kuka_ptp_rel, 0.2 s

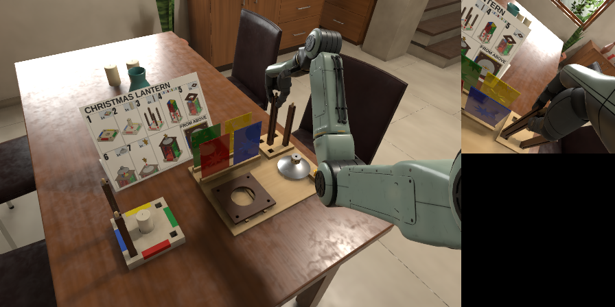R joints -25 37 91 16 -93 -22, 661 347 272, 1 1 -100, 62 79 1, 3, tips 19 41 148, 23 71 150, 8 54 76, -13 50 68. Torso joints 670. Base. Camera -152 191 809, 68 26 -69, 37 -93 1

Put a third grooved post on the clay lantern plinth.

PTP_REL {A1 -4.44, A2 -4.05, A3 8.45, A4 -2.68, A5 -3.33, A6 4.80}
GRIP(0.0)
SET_thumb({thumb_x 1.1, thumb_y 0.1, thumb_z -0.1})
SET_ring({ring_x 0.0, ring_y 1.5, ring_z -0.2})
